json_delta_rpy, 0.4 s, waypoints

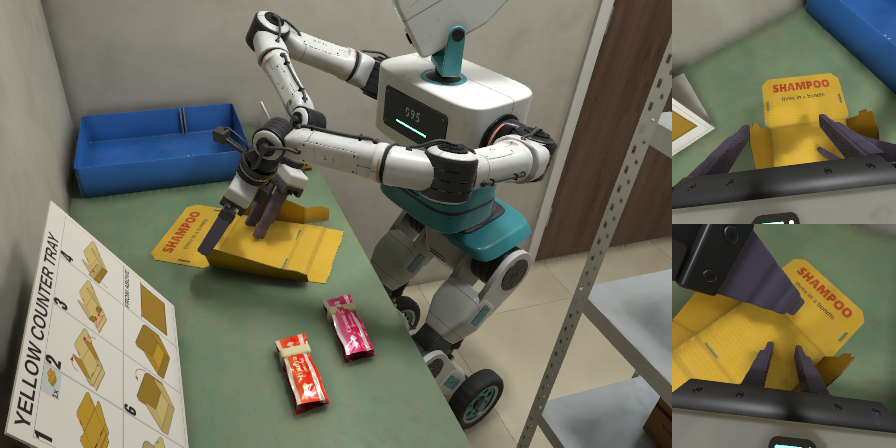R 501 -84 18, 48 -6 -87, -12 -99 0, 40. L 603 -44 82, 29 -42 -86, -73 -68 9, 128. Base. Camera 949 835 748, -48 -66 -58, -82 57 3

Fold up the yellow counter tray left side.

{"right": {"position": {"x": 0.1, "y": -0.1, "z": -10.8}, "rotation": {"roll": 0.0, "pitch": 0.9, "yaw": -0.1}}, "left": {"position": {"x": -12.9, "y": -14.4, "z": -6.2}, "rotation": {"roll": -6.0, "pitch": 6.5, "yaw": -0.2}, "grip": 0.56}, "base": {"forward": 0.1, "left": 0.1, "turn_left": 0.0}}
